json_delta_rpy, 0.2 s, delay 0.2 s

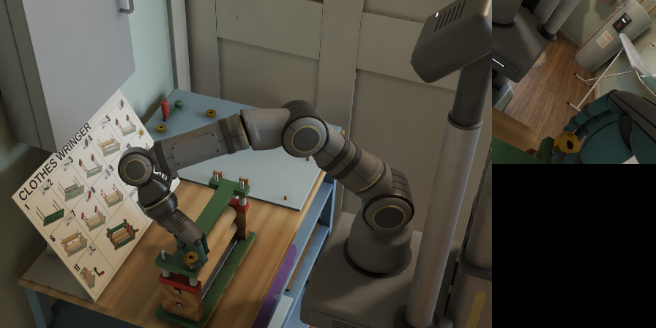R 376 264 201, -2 -2 -100, -96 28 1, 22, tips 13 21 104, 17 55 105, 3 56 105. Base. Camera -86 1102 1249, 29 -70 -65, -93 -38 -1

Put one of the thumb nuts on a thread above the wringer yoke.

{"arm": {"position": {"x": -0.3, "y": -0.1, "z": -4.8}, "grip": 0.09}}
